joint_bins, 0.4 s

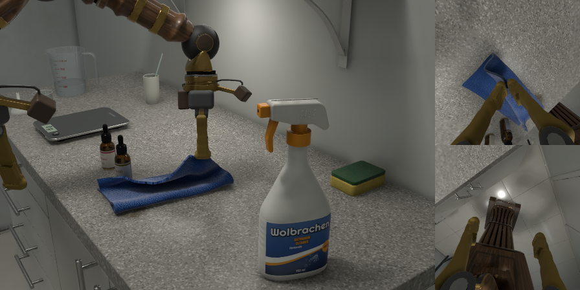R joints 127 14 78 103 124 81 -98, 365 4 1053, 0 0 -100, 0 -100 0, 100. L joints 134 24 -11 72 5 -61 -16, 532 423 950, 4 -21 -98, 20 -96 22, 3. Torso joints 341. Camera 737 -455 1337, -18 91 -38, 98 19 -2

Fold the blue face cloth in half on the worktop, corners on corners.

128 128 128 128 128 128 128 255 105 157 143 91 120 97 72 16 128
